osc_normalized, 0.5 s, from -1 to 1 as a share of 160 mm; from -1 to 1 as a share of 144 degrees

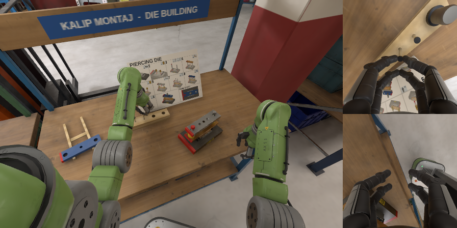R 502 -221 78, 0 0 -100, -96 -27 0, 38, tips 18 -26 146, 18 27 147, -18 27 147, -18 -27 147. L 601 296 93, 20 -4 -98, 19 98 0, 8, tips 18 12 147, 18 -12 147, -18 -7 146, -18 5 146. Base. Camera 109 20 708, 62 16 -76, 25 -97 0

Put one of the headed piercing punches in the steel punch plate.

[0.000, 0.002, 0.000, 0.000, 0.000, 0.000, 0.41, 0.000, 0.000, 0.000, 0.000, 0.000, 0.000, 0.000, 0.000, 0.000, 0.000, 0.000, 0.000, -0.022, -0.263, 0.347, 0.000, 0.000, 0.000, 1.00, 0.000, 0.000, 0.000, 0.000, -0.003, 0.006, 0.000, 0.000, 0.000, 0.000, 0.000, 0.000, 0.000, 0.000, 0.000]
